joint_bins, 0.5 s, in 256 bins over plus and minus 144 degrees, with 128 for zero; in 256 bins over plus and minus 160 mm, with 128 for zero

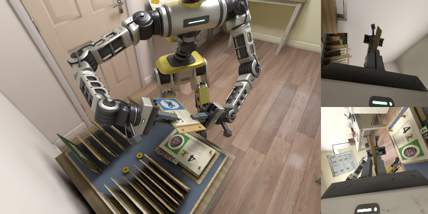R joints 65 67 -69 86 -37 69 0, 466 -234 219, 6 89 -45, 10 -46 -88, 15. L joints 36 9 -68 69 8 45 -57, 446 -147 172, 20 -86 47, -10 46 88, 1. Torso joints 387. Base. Camera 804 -340 642, -69 14 -71, 28 96 -7

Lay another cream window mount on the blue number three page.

130 130 130 123 129 135 126 34 127 129 128 129 128 125 128 1 128 128 128 128
